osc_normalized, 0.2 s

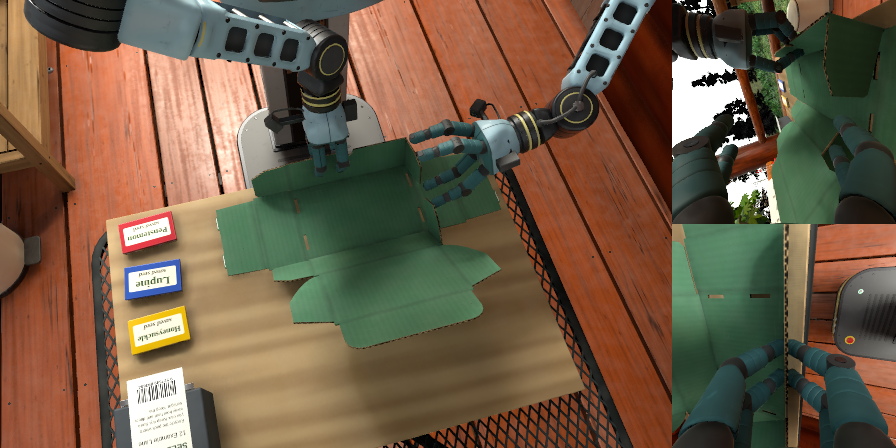R 340 -37 789, 30 0 -96, -96 -1 -30, 0, tips 19 -4 130, 19 8 130, -19 8 130, -19 -4 130. L 429 102 868, 7 -96 -26, 22 27 -94, 104, tips 19 60 131, 19 -60 131, -19 -61 131, -19 60 132. Base. Camera 773 -133 1560, -39 10 -92, 24 97 0

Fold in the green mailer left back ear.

[0.000, 0.000, 0.000, 0.000, 0.000, 0.000, 1.00, 0.000, 0.000, 0.000, 0.000, 0.000, 0.000, 0.000, 0.000, 0.000, 0.000, 0.000, 0.000, 0.011, 0.013, -0.025, 0.258, 0.097, 0.028, -0.48, 0.000, -0.034, 0.002, 0.000, 0.032, 0.003, 0.000, 0.028, 0.003, 0.000, -0.027, 0.002, 0.000, 0.000, 0.000]
